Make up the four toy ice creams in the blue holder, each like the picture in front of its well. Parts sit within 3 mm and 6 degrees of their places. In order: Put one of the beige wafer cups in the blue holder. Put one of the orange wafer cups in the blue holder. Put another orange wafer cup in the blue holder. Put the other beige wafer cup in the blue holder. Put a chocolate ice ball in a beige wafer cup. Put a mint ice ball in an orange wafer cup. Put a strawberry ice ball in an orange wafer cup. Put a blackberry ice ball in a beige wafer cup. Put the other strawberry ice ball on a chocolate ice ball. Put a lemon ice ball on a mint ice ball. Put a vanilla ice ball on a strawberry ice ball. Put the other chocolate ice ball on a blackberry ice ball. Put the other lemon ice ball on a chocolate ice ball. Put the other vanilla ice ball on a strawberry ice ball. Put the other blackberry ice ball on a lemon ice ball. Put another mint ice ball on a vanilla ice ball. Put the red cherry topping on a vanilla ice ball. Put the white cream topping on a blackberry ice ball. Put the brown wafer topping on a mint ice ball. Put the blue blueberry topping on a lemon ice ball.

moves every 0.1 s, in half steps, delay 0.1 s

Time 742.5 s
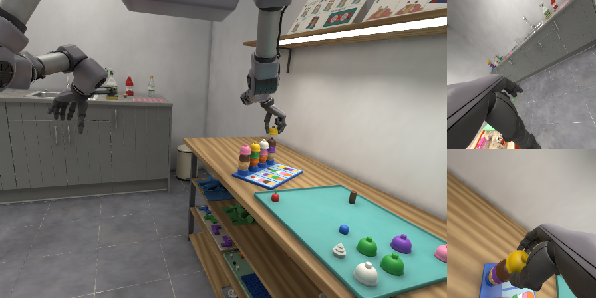C516 R566567579500600500594500535041t515517624i523574626m505573625r488541559l473539554e534507489 L375555482477597505575521437096t515512623i526395624m505394625r484394622l460398603e388509382

R500520500
R500516500
R500512500
R500510500
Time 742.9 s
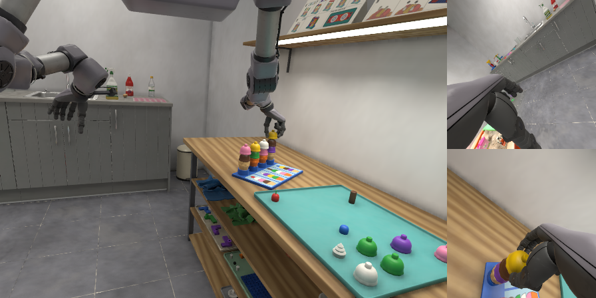C516 R566572579500600500594500535041t515517624i523574626m505573625r488541559l473539554e533506490 L375555482477597505575521437096t515512623i526395624m505394625r484394622l460398603e388509382

R500508500
hold
hold
hold
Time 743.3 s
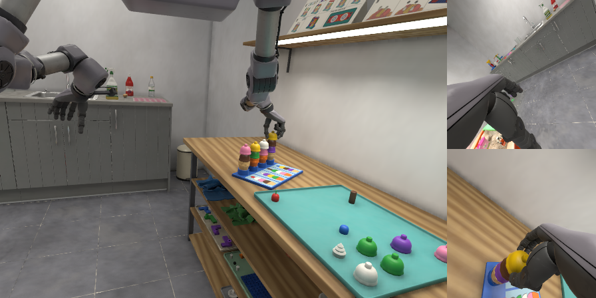C516 R566573579500600500593499535041t515517624i523574626m505573625r488541559l473539554e533506491 L375555482477597505575521437096t515512623i526395624m505394625r484394622l460398603e388509382

R500502498t500503500i500498500m500499500
R500504500t500499500i500499500m500499500
R500504500i500501500m500501500
hold
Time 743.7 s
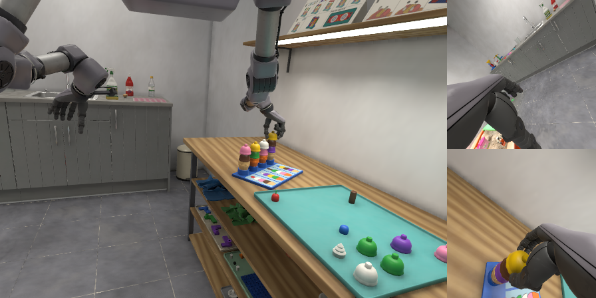C516 R566574579500600500593499535043t515516625i523574626m505573625r488541559l473539554e533506491 L375555482477597505575521437096t515512623i526395624m505394625r484394622l460398603e388509382

R500500498t500499500i500502500m500502500
R500492500m500502500
R500482500t500495500i501505500m500506500
R502470500t500493500i501509500m500509500r500499503l500499502
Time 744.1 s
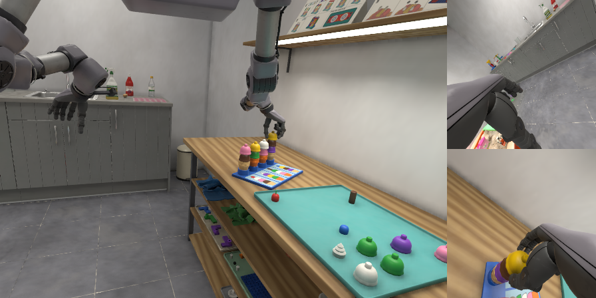C516 R566573579500600500594500535046t515515625i523576626m505576625r488541559l473539554e533506491 L375555482477597505575521437096t515512623i526395624m505394625r484394622l460398603e388509382

R502458500t500491500i501511500m500511500r500499505l500499504
R500448502t500490500i501511500m500511500r500499505
R498452502t500489500i501510500m500511500l500500503
R500466500t500491500i501508500m500509500r500500502
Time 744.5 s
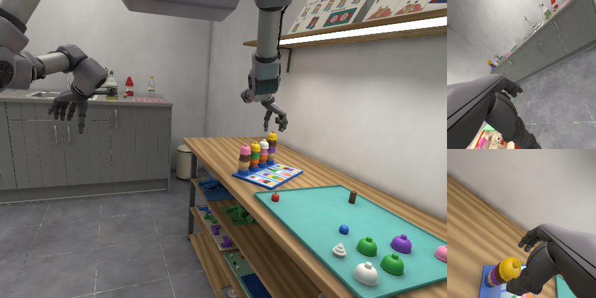C516 R566563579500600501594499535071t515504625i524589626m505589625r489540564l473538558e534507489 L375555482477597505575521437096t515512623i526395624m505394625r484394622l460398603e388509382

R500482498t500495500
hold
hold
hold
B498502495
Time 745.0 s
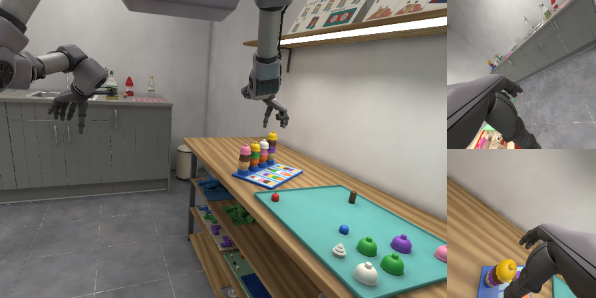C516 R566560579500600500594499535084t515497625i525596626m505596625r489540566l473538559e535508488 L375555482477597505575521437096t515512623i526395624m505394625r484394622l460398603e388509382

B490506481
B482511464
B476515453
B477516453
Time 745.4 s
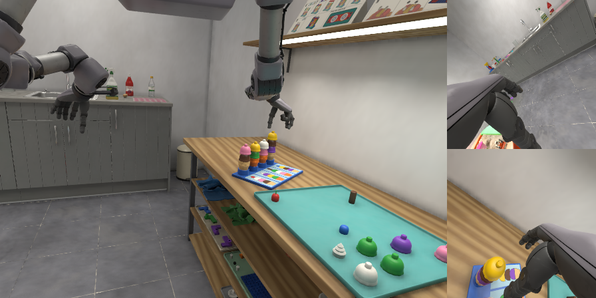C516 R573560570500600500595499530084t515497625i525596626m505596625r489540566l473538559e537508480 L377555483477597506571521433096t515512623i526395624m505394625r484394622l460398603e385509382

B482512464
B491505483
R502496506500500500500
L501500504
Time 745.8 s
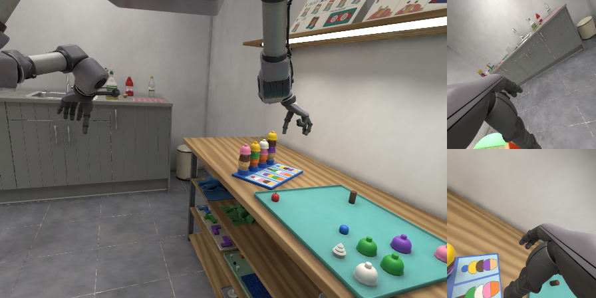C516 R585560549500600500598500520084t515497625i525596626m505596625r489540566l473538559e539508464 L381555483478597508563521425096t515512623i526395624m505394625r484394622l460398603e377509383

hold
hold
hold
hold
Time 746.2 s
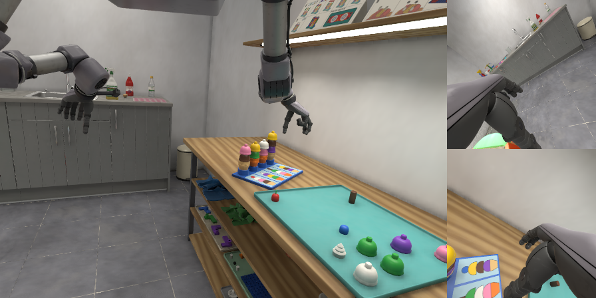C516 R585560550500600500598500520084t515497625i525596626m505596625r489540566l473538559e539508465 L381555484478597508564521426096t515512623i526395624m505394625r484394622l460398603e378509383

R501504478500504500500
R500508451500510500500
R503512423500516500500
R503516402500520500500
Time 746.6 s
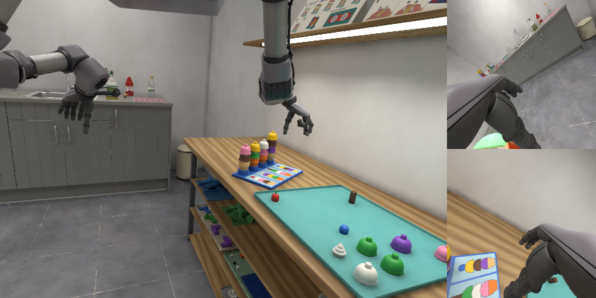C516 R585560545500600500599500517084t515497625i525596626m505596625r489540566l473538559e540510461 L381555484478597508564521426096t515512623i526395624m505394625r484394622l460398603e378509383

R505520384500524500500
R504522374498528501500
R505522365498528501500
R505522365500528500500
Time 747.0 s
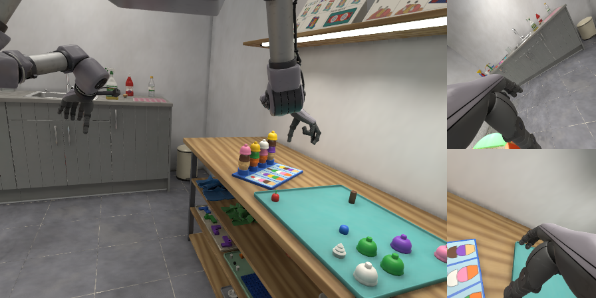C516 R586564521500600500600500499084t515497625i525596626m505596625r489540566l473538559e544517440 L381555484478597508564521426096t515512623i526395624m505394625r484394622l460398603e378509383

R504524368500528500500
R504524370498528501500
R506524367498528501500
R504526370499528503500
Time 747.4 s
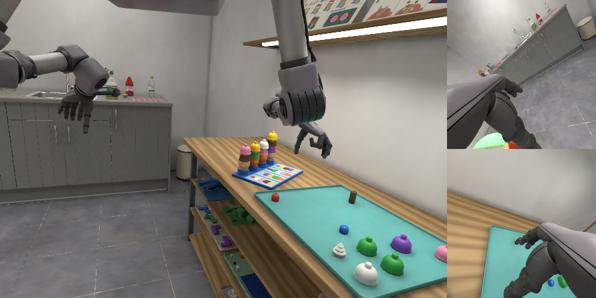C516 R586569492501600501598499478084t515497625i525596626m505596625r489540566l473538559e549518416 L381555484478597508564521426096t515512623i526395624m505394625r484394622l460398603e378509383

R504528368499528503500
R504526370498528501500
R505526372498528501500
R504528370500528500500
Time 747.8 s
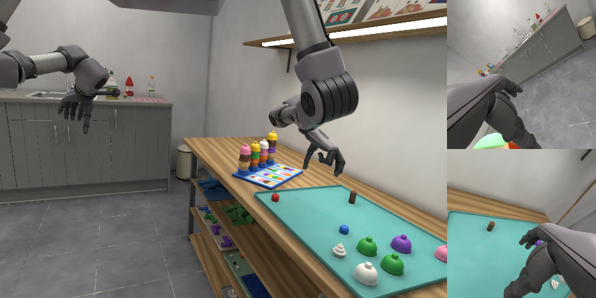C516 R587575463500600500591500459084t515497625i525596626m505596625r489540566l473538559e556511393 L381555484478597508564520426096t515512623i526395624m505394625r484394622l460398603e378509383

R504530368500528500500
R504530368498528501500
R505528372498526501500
R505530372500526500500
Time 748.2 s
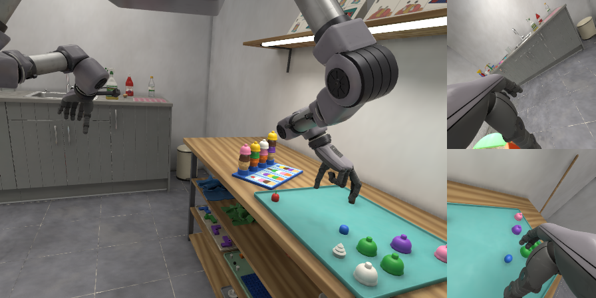C516 R588581434500600500580500440084t515497625i525596626m505596625r489540566l473538559e560499375 L381555484478597508564520426096t515512623i526395624m505394625r484394622l460398603e378509383

R504532368500528500500
R503530372498528501500
R502528381499526503500
R504526387500524500500
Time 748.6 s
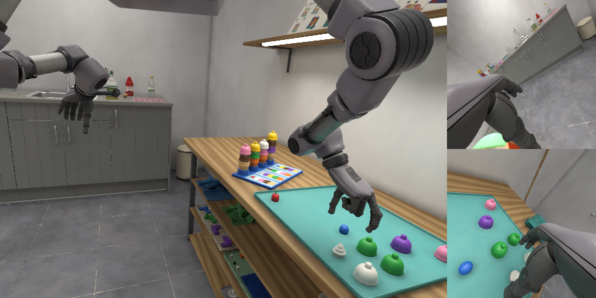C516 R589588406500600500567500425084t515497625i525596626m505596625r489540566l473538559e562488363 L381555484478597508564521426096t515512623i526395624m505394625r484394622l460398603e378509383

R504520412500518500500
R502516436500512500500
R501510460500508500500
R500506475498506501500
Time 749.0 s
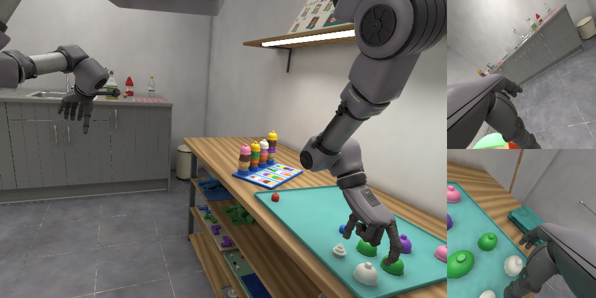C516 R590593386500600501555500417084t515497625i525596626m505596625r489540566l473538559e561482358 L381555484478597508564521426096t515512623i526395624m505394625r484394622l460398603e378509383

R500504487
R501502496
hold
hold
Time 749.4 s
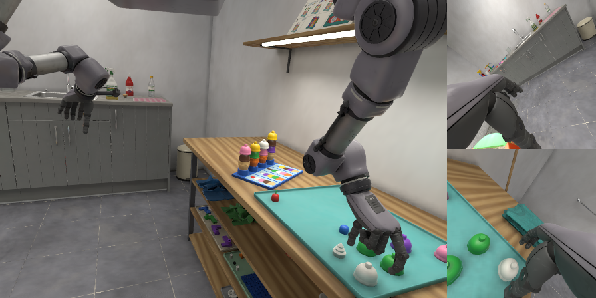C516 R590593382500600500553500415084t515497625i525596626m505596625r489540566l473538559e561481357 L381555484478597508564521426096t515512623i526395624m505394625r484394622l460398603e378509383

hold
hold
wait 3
R498524501t500502500i500498500m500497500
R496546501t500506500i499495500m500493500
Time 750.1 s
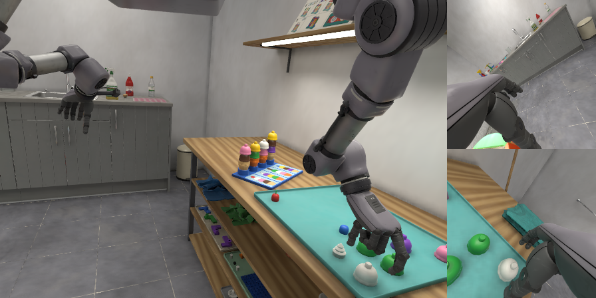C516 R590594382500600500553500415084t515497625i525596626m505596625r489540566l473538559e561481357 L381555484478597508564521426096t515512623i526395624m505394625r484394622l460398603e378509383

R494552500t500509500i499492500m500490500
R497546499t500510500i499490500m500489500
R501532497t500510500i499490500m500489500
R500518500t500510500i499490500m500490500
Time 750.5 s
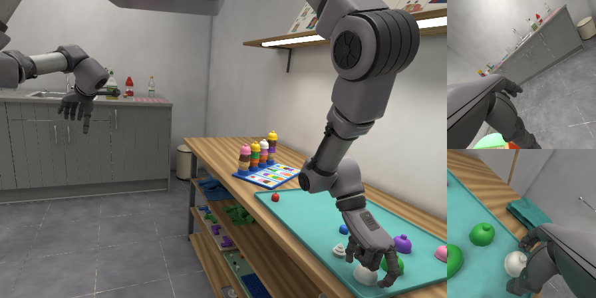C516 R589605382500600500553500415063t515507625i524585626m505584625r489540566l473538559e555490361 L381555484478597508564521426096t515512623i526395624m505394625r484394622l460398603e378509383

R500508500t500509500i499490500m500490500
R500504500t500509500i499490500m500495500
Rt500509500i499494500m500495500
Rt500499499i500498499m500499499
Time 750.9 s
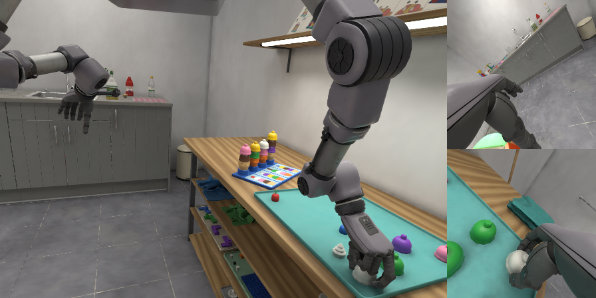C516 R589606382500600500553500415043t515517625i523575626m505574626r489540566l473538559e553492362 L381555484478597508564521426096t515512623i526395624m505394625r484394622l460398603e378509383

Rt501503499i500496499m500497499r500500499l500500499
Rm500498499r500500497l500500497
Rt501506500m500497500
Rr500500497l500500498
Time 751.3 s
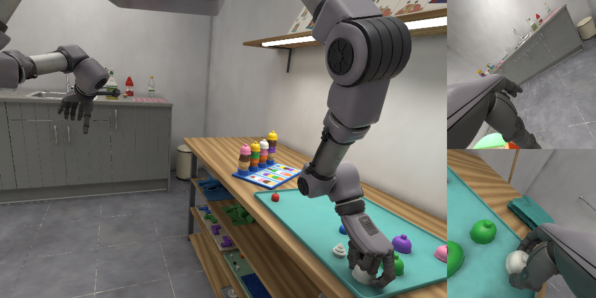C516 R589606382500600500553500415042t515516624i523573625m505573625r489540564l473538557e553492362 L381555484478597508564521426096t515512623i526395624m505394625r484394622l460398603e378509383

R500496500r500500497l500501498
R499478503r500501498
R496458508500496500500
R491436524500488500500
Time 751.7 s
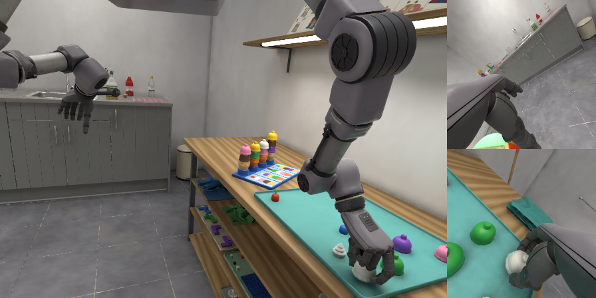C516 R589603383500600500553500415041t515517625i523573626m505572625r489541561l473539555e554491361 L381555484478597508564521426096t515512623i526395624m505394625r484394622l460398603e378509383

R482426546502478499500
R471438577500462500500
R461452604500448500500
R454464619501442502500
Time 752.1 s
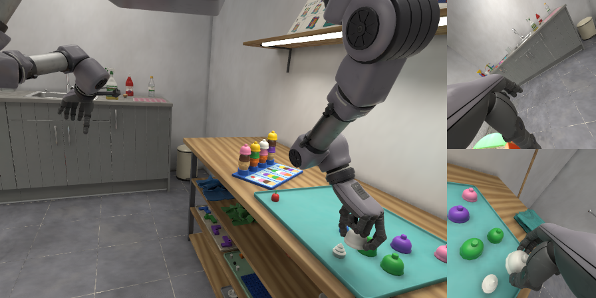C516 R585590392500600500566500425041t515517625i523573626m505572625r489541561l473539555e556484357 L381555484478597508564521426096t515512623i526395624m505394625r484394622l460398603e378509383

R452468620500440500500
R454468619502440499500
R452468620502442499500
R455470617502444499500
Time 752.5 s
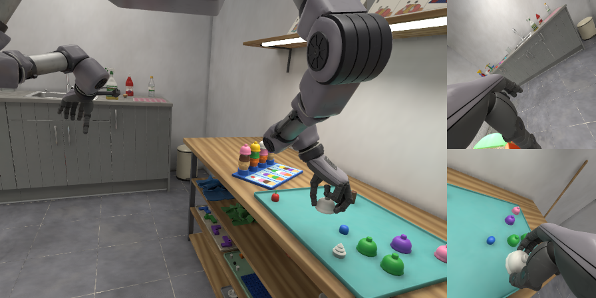C516 R574582421500600500594500465041t515517625i523573626m505572625r489541561l473539555e544493358 L381555484478597508564521426096t515512623i526395624m505394625r484394622l460398603e378509383

R456470618502442499500
R455470617502442499500
R454470619500440500500
R454470619500440500500
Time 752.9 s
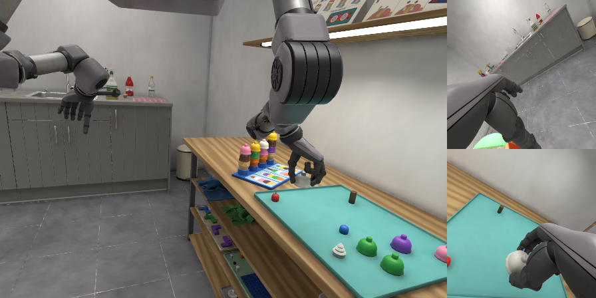C516 R565575446500600500600500507041t515517625i523573626m505572625r489541561l473539555e532502365 L381555484478597508564521426096t515512623i526395624m505394625r484394622l460398603e378509383

R456472618502442499500
R454472619503442501500
R454474615501442502500
R455474617500442500500
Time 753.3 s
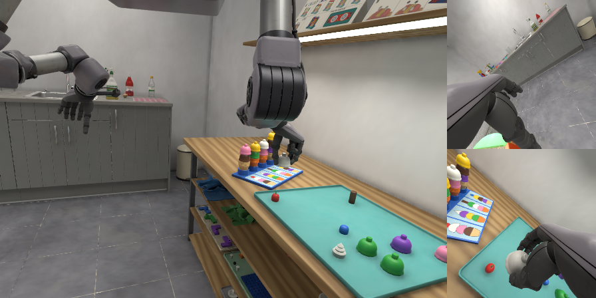C516 R555569472500600500587500549041t515517625i523573626m505572625r489541561l473539555e524511377 L381555484478597508564521426096t515512623i526395624m505394625r484394622l460398603e378509383

R455476617500442500500
R454476615501442502500
R454474619503440501500
R454476619502440499500
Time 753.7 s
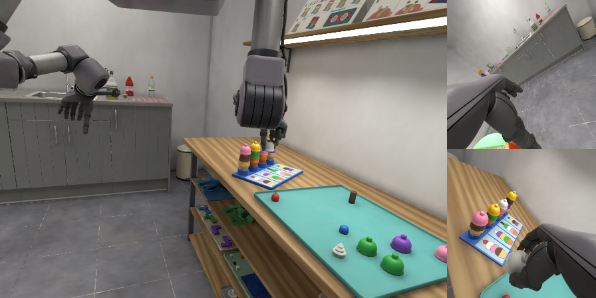C516 R545564497500600500558500581041t515517625i523573626m505572625r489541561l473539555e520519394 L381555484478597508564521426096t515512623i526395624m505394625r484394622l460398603e378509383

R455478617500442500500
R458478612501444502500
R462480599501450502500
R469488578500460500500
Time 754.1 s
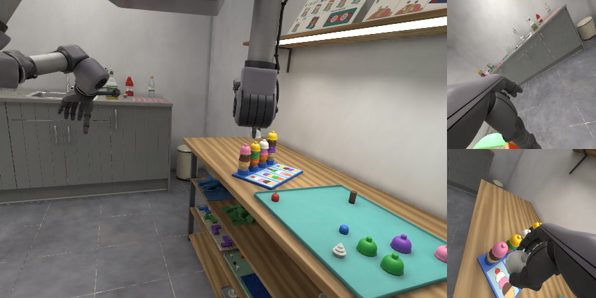C516 R535559522500600500519500598041t515517625i523573626m505572625r489541561l473539555e520522416 L381555484478597509564521426096t515512623i526395624m505394625r484394622l460398603e378509383

R478498558500470500500
R485506537501480502500
R492508520501490502500
R497506510500496500500
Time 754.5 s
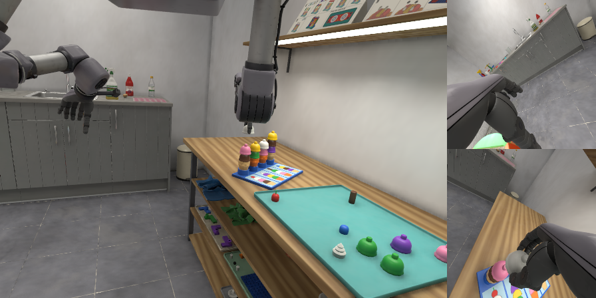C516 R531558534500600500499500600041t515517625i523573626m505572625r489541561l473539555e521522430 L381555484478597509564521426096t515512623i526395624m505394625r484394622l460398603e378509383

R499504504500498500500
hold
hold
hold
hold
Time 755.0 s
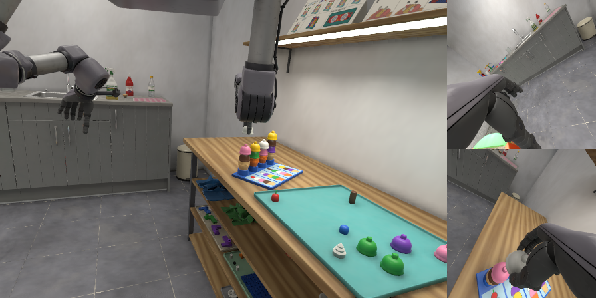C516 R530559535500600500497500600041t515517625i523573626m505572625r489541561l473539555e522522431 L381555484478597508564521426096t515512623i526395624m505394625r484394622l460398603e378509383

hold
R498524501
R496546501
R496550501
R498540501
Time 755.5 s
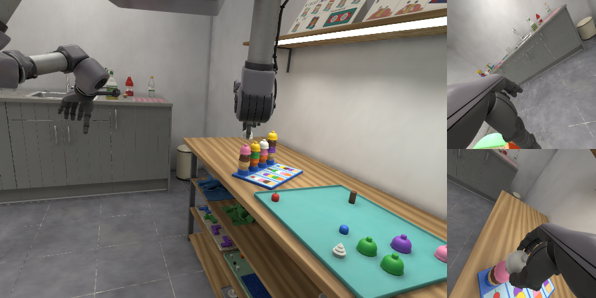C516 R530564535500600500497500600041t515517625i523573626m505572625r489541561l473539555e521522431 L381555484478597508564521426096t515512623i526395624m505394625r484394622l460398603e378509383

R500530500
R500522500t499505499m500497499r500500499l500500499
R500516500
R500514500
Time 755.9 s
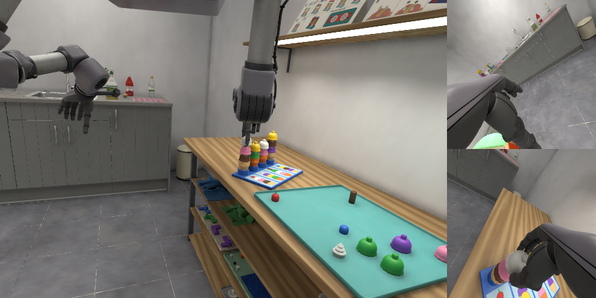C516 R530572535500600500497500600041t514517625i523573625m505572625r488541560l473539554e521522431 L381555484478597508564521426096t515512623i526395624m505394625r484394622l460398603e378509383

R500512500
R500508500
hold
Rt502505500
